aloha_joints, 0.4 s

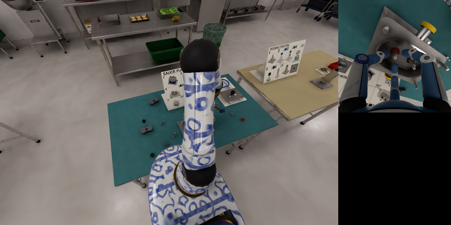R joints 6 30 -38 121 29 38 -154, 361 -240 147, -1 -1 -100, 0 100 -1, 34, tips 0 -23 146, 23 13 146, -21 13 146. Torso joints 594. Base. Head -20 54. Camera 9 126 808, 55 -20 -81, -34 -94 0
[0.104, 0.518, -0.667, 2.120, 0.505, 0.663, -2.690, 0.24, 0.000, -0.023, 0.146, 0.023, 0.013, 0.146, -0.021, 0.013, 0.146, 0.594, 0.000, 0.000, 0.000, -0.351, 0.951]

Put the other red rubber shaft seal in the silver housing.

[0.074, 0.492, -0.799, 2.040, 0.479, 0.801, -2.509, 0.21, 0.000, -0.022, 0.147, 0.020, 0.011, 0.147, -0.020, 0.012, 0.147, 0.595, 0.000, 0.000, 0.000, -0.350, 0.951]
